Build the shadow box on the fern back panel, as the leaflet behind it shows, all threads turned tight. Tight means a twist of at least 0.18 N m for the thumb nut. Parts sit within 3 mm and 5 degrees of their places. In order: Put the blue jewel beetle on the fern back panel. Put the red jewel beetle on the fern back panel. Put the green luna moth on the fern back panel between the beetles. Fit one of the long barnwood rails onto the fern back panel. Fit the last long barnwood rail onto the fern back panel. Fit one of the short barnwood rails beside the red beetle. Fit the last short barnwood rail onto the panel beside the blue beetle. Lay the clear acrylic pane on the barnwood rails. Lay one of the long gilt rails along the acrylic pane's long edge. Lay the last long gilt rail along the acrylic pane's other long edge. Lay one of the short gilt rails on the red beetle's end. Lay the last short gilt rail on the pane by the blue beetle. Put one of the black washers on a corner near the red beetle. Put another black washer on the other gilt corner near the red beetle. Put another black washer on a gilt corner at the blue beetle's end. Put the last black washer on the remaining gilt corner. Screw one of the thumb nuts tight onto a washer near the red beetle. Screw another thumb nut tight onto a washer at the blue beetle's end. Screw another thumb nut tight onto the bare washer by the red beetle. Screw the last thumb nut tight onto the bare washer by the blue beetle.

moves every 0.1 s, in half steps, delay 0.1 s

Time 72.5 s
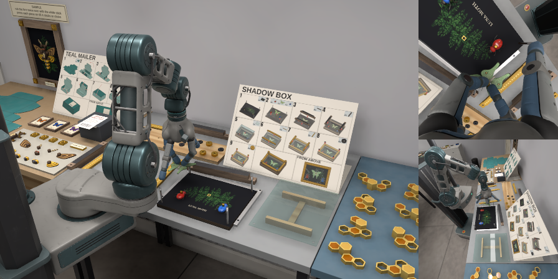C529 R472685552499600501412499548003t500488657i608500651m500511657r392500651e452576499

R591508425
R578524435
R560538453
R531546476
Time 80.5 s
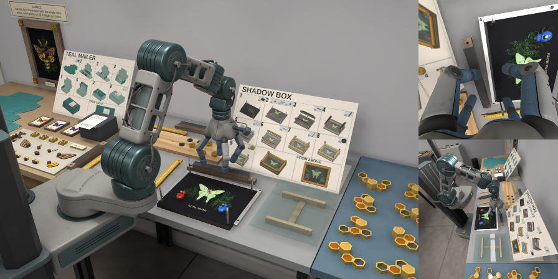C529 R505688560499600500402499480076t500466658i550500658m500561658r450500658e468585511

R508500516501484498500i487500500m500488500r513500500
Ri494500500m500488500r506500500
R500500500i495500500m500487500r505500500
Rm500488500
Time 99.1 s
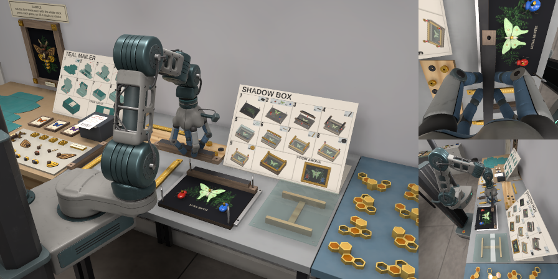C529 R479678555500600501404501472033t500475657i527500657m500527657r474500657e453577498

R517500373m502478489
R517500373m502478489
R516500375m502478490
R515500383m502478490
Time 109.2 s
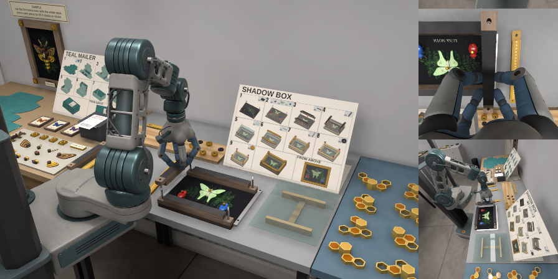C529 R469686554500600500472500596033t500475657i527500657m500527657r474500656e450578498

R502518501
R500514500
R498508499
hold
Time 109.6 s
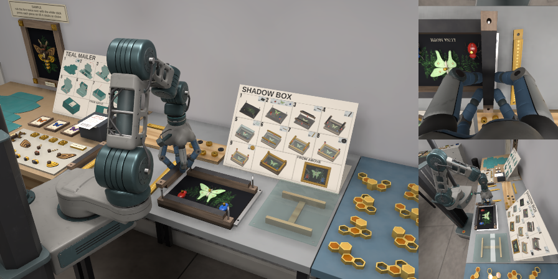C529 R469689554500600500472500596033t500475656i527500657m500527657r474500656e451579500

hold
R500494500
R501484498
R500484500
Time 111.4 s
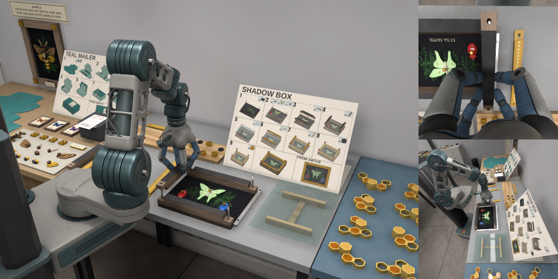C529 R469690554500600500471500596033t500475657i527500657m500527656r474500656e451580500

R497530501i479499490m501480491r519499491
R497536501i479499490m502480491r519499491
R499532502i479499490m502480491r519499491
R500530500i479499490m502480491r519499491
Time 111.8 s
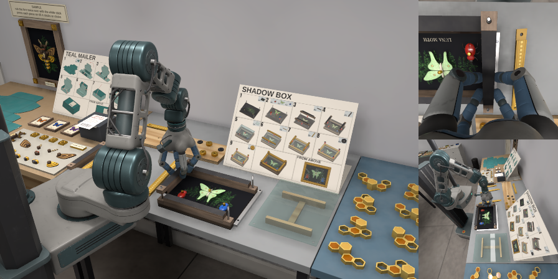C529 R468695554500600500471500596033t500475657i527500657m500527656r474500656e452581503

R500526500i479499490m502480491r519499491
R500516500i479499490m502480491r519499491
Ri479499490m502480491r519499491
Ri479499490m502480491r519499491
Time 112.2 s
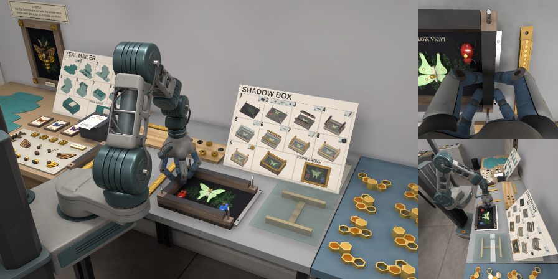C529 R468700554500600500471500596033t500475657i527500657m500527656r474500656e453583506

Ri479499490m502480491r519499491
Rt500510496i484499493m501485493r515499494
R500498500t500503499i494500498m500495498r505500498
Rt500499500i501500500m500501500r499500500
R500498500t500497500i503500500m500503500r497500500
R500494500t500495500i505500500m500505500r495500500
R500476500t500493500i506500500m500507500r493500500
R495456502t500493500i506500500r493500500
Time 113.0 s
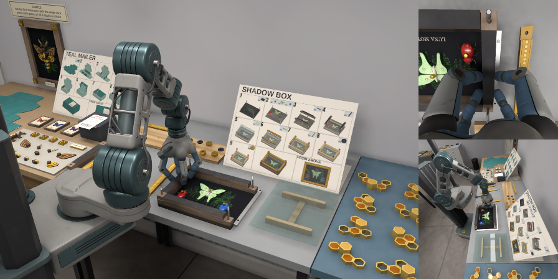C529 R468700554500600500471500596040t500471657i531500657m500530657r471500657e453583506

R468446520t500496500i502500500m500503500r497500500
R439448540t500499500
R413466555
R401486563e473508539
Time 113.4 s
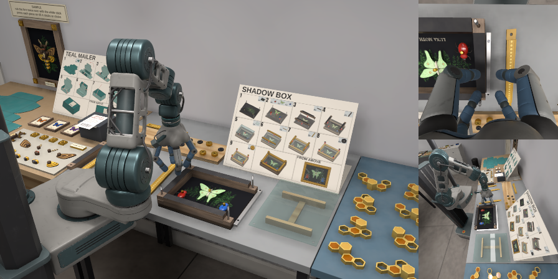C529 R462690558500600500472500596051t500465657i535500657m500535657r465500657e449580502

R396498566e472514549
R394500565
R393500567
R395500567m500499501r500500501
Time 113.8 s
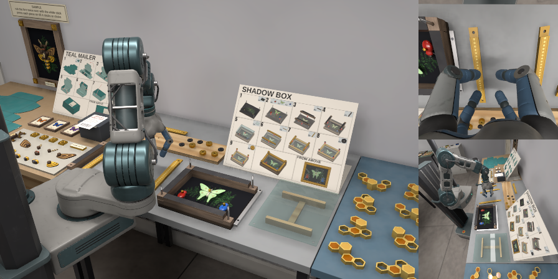C529 R440688571501600500472500596051t500465657i534500657m500535657r465500657e443581512

R394500565
R394500565501502503500
R396500566e460528566
R396500566e456532566
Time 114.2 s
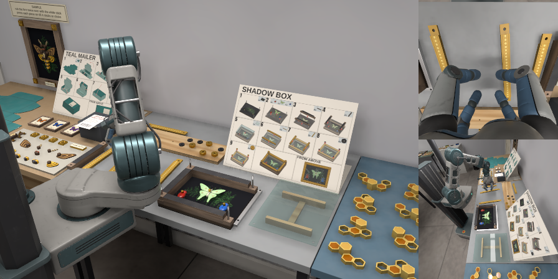C529 R418688585500600500472500596050t500465657i534500657m500534658r465500658e436585526

R396500566e451538567
R396500566
R402502562
R410502556
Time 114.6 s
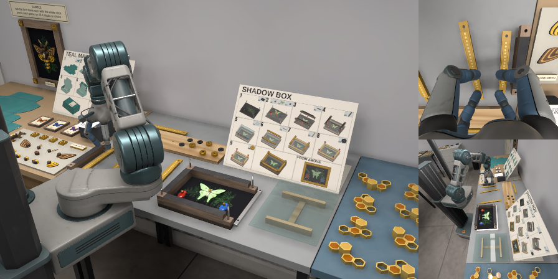C529 R396688599500600500473500596050t500465657i534500657m500534658r465500658e426593541

R431500543
R454498529
R478498513
R494500504500500500500
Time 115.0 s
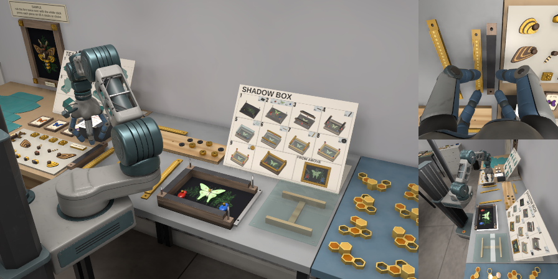C529 R380688608500600500472500596050t500465657i534500657m500534658r465500658e417598551

hold
hold
R500516500
R500534500
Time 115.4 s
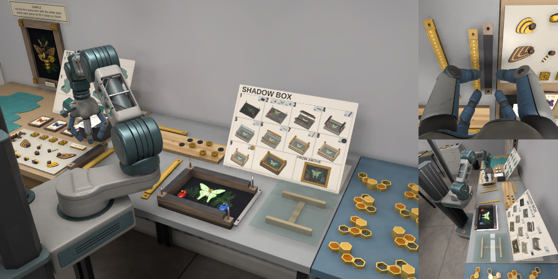C529 R380688609500600500473500596050t500465657i534500657m500534658r465500658e417598552

R500546500
R500548500
R501544498
R501538498
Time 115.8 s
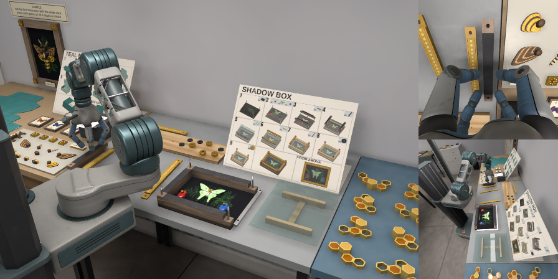C529 R379696609500600500472500596050t500465657i534500657m500534658r465500658e415602554

R500528500
R500520500
R500510500e502508496
Re502506494
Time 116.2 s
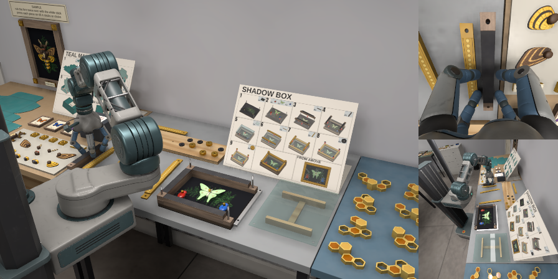C529 R379703609500600500472500596050t500465657i534500657m500534658r465500658e414604556

hold
R502500501
Rt500504501i496500501m500494500r506500500
hold
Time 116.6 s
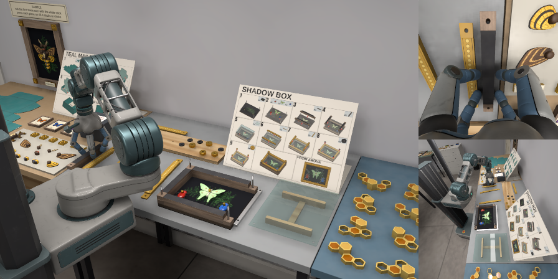C529 R380703609500600500472500596050t500465657i534500657m500534658r465500658e415605555

R500502500t500505500i496500500m500494500r506500500
Rt500506500i494500500m500494500r506500500
Rt500506500i494500500m500499500r501500500
Rt500501500
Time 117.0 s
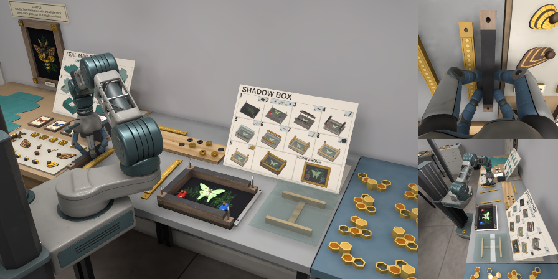C529 R380704609500600500472500596039t500471658i530500658m500528658r471500658e415605555

Rt500504498i495500498m500492497r508500497
Rt500509496i486500494m500483493r517500493
R500500500t500515493i479500489m500475489r525500489
R500496500t500515493i478500488m500476488r524500488
R500488500
R500468500i479500490
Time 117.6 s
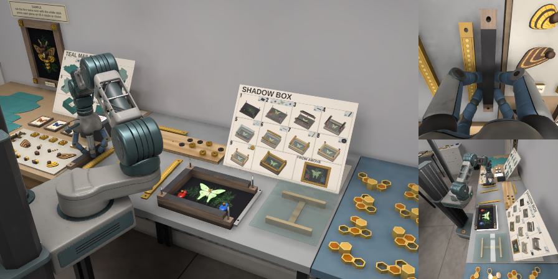C529 R380703609500600500472500596033t500474657i526500657m500526658r474500657e415605555

R501446498r523500489
R509418495
R522402487
R554416468
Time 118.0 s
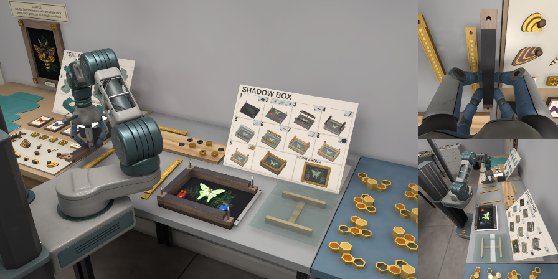C529 R380693608500600500472500596033t500474657i526500657m500526657r474500657e416600552

R586446448
R605474437e559462423
R611490433e556468419
R611498433e551472422
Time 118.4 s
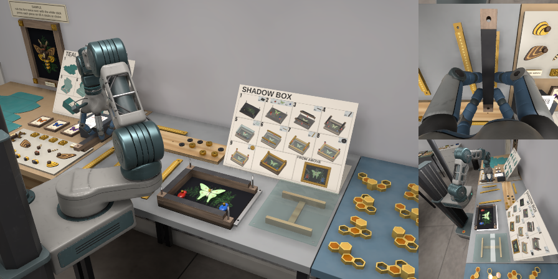C529 R396680599500600500472500596033t500474657i526500657m500526657r474500657e427590539

R609500434
R611500435
R611500433
R611500433
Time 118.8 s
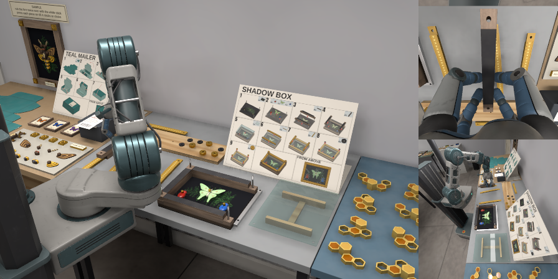C529 R419680585500600500472499596033t500474657i526500657m500526657r474500657e438584522

R609500434
R611498435
R611498435
R611500433
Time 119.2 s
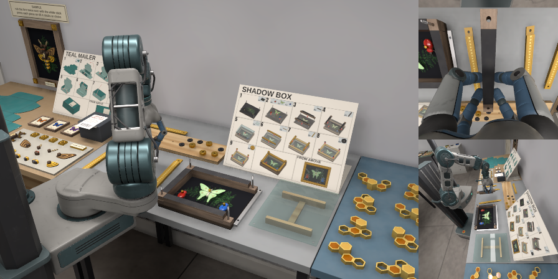C529 R443680571500600500472500596033t500474657i526500657m500526657r474500657e445579508

R611500435
R609498434
R609498434e516504461
R609500434
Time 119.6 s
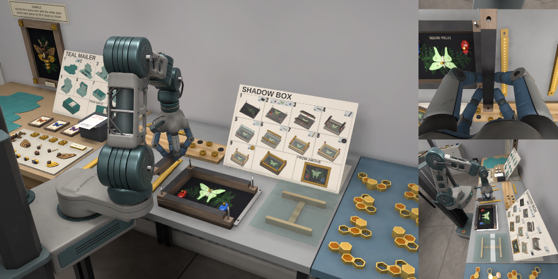C529 R469680555499600500472500596033t500474657i526500657m500526657r474500657e450578495

R611500433
R612500436
R611500435
R609500434
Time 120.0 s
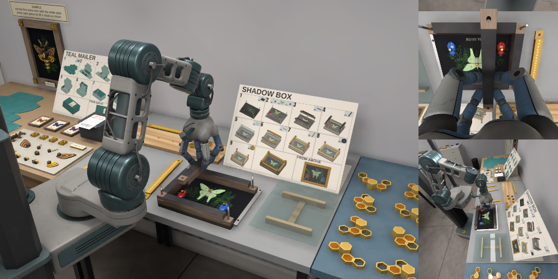C529 R490680543499600500472500596033t500474657i526500657m500526657r474500657e455579492

R605502437
R599506443
R586512448i479501490m499477489r523501489
R555526466e530526495
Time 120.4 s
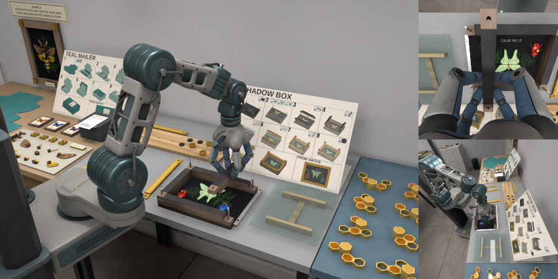C529 R513680530499600500472500596033t500474657i526500657m500526657r474500657e464581489

R526534485i479501490m499477489r523501489e519520501
R505524498t500513495i479501490m499477489r523501489
Ri479501490m499477489r523501489
Ri479501490m499477489r523501489
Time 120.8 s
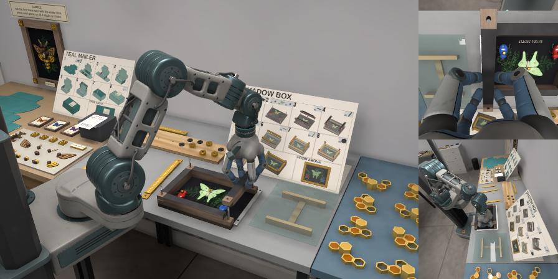C529 R520686525500600500472500596033t500474657i526500657m500526657r474500657e469585489

Rt500513494i479501489m499477488r523501488
R500500500i479501489m499477488r523501488
Ri479501489m499477488r523501488
R500504500i479501490m499477489r523501489
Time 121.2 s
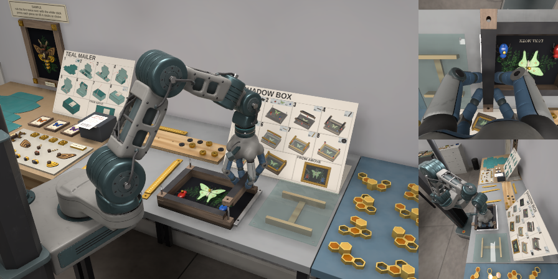C529 R520686525500600500472500596033t500474657i526500657m500526657r474500657e469585489

R498512499503498499500i479501490m499477489r523501489
R498518499i479502490m499477489r523502489
R498516499i479502490m499477489r523502489
R500510500i479502490m498477489r523502489
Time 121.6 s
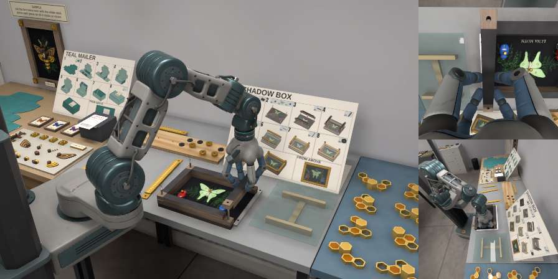C529 R520689525500600501472499596033t500474657i526500657m500526657r474500657e469585489

R500506500i479502490m498477489r523502489
Ri479502490m498477489r523502489
Ri479502490m498477489r523502489
Ri479502490m498477489r523502489
R500498500i479502490m498477489r523502489
R500488500i479502490m498477489r523502489
R500482500i479502490m498477489r523502489
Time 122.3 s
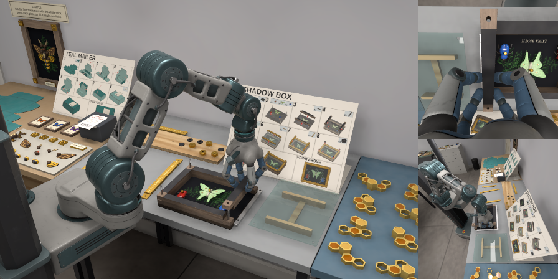C529 R520689525500600501472499596033t500474657i526500657m500526657r474500657e469586489

Ri479502490m498477489r523502489
Ri479502490m498477489r523502489
Ri479502490m498477489r523502489
Ri479502490m498477489r523502489
R500502500i479502490m498477488r523502489
R500510500t500512495i479502490m498477488r523502489
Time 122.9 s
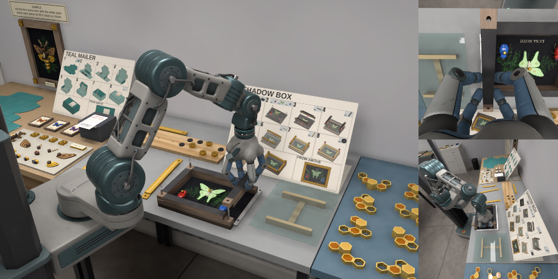C529 R520687525500600501472499596033t500474657i526500657m500526657r474500657e469585489

R500514500i479502490m498477488r523502489
R500514500i479502490m498477489r523502489
R500510500i479502490m498477489r523502489
Ri479502490m498477489r523502489
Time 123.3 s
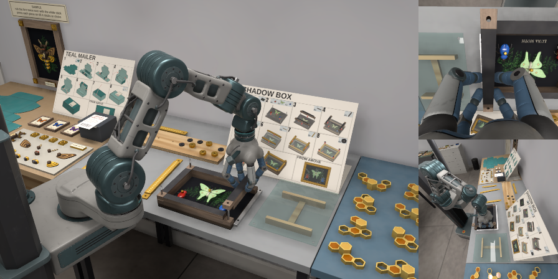C529 R520689525500600501472499596033t500474657i526500657m500526657r474500657e470586489

Ri479502490m498477488r523502489
Ri479502490m498477488r523502489
Ri479502490m498477488r523502489
R500500500i479502490m498477489r523502489
R500488500i479502490m498477489r523502489
R500482500i479502490m498477489r523502489
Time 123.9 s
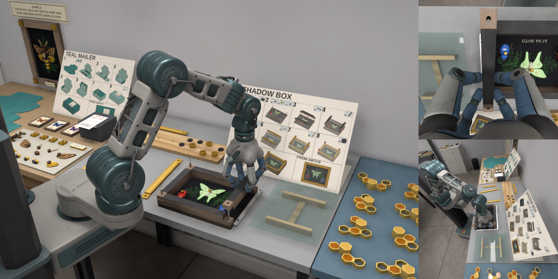C529 R520689525500600501472499596033t500474657i526500657m500526657r474500657e469585489

Ri479502489m498477488r523502488
Ri479502489m498477488r523502488
Ri479502489m498477488r523502488
Ri479502490m498477489r523502489
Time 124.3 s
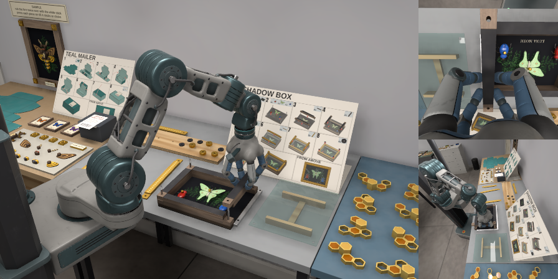C529 R520687525500600501472499596033t500474657i526500657m500526657r474500657e469585489

R500502500i479502490m498477489r523502489
R500508500i479502490m498477488r523502489
R500512500i479502490m498477488r523502489
R500514500501500498500i479502490m498477488r523502488
R502510501i479502490m498477488r523502488
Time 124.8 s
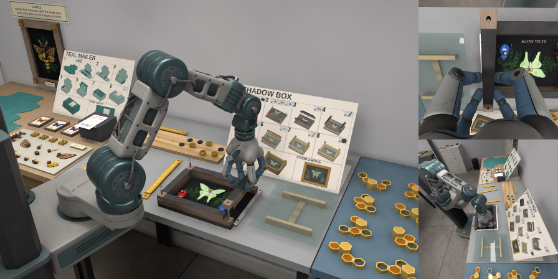C529 R520689525500600501472499596033t500474657i526500657m500526657r474500657e469585489

R501506498i479502490m498477488r523502488
Ri479502490m498477488r523502488
Ri479502489m498477488r523502488
Ri479502490m498477489r523502489
R500498500i479503490m498477488r523502488
R500486500i479503490m498477488r523503488
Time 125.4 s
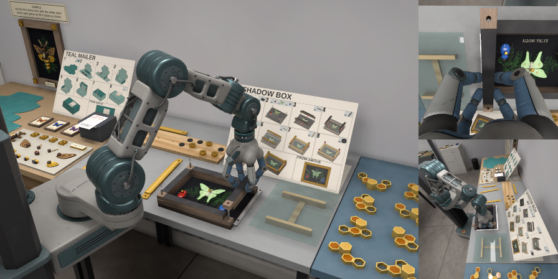C529 R520689525501600501471499596033t500474657i526500657m500526657r474500657e469585489

R500482500i479503490m498477488r523503488
Ri479503490m497477488r523503488
Ri479503490m497477488r523503488
Ri479503490m497477488r523503488
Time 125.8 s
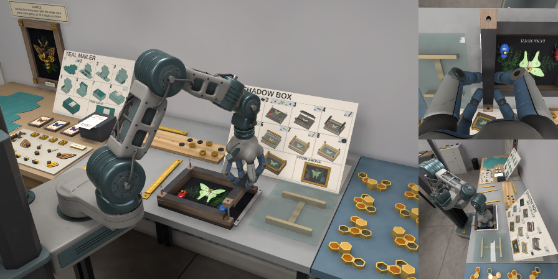C529 R520687525501600501472499596033t500474657i526500657m500526657r474500657e468585489

R500498500i479503490m497477488r523503488
R500502500i479503490m497477488r523503488
R497510501499500502500i479503490m497477488r523503488
R497514503i479503490m497477488r523503488
R499514502i479503490m497477488r523503488
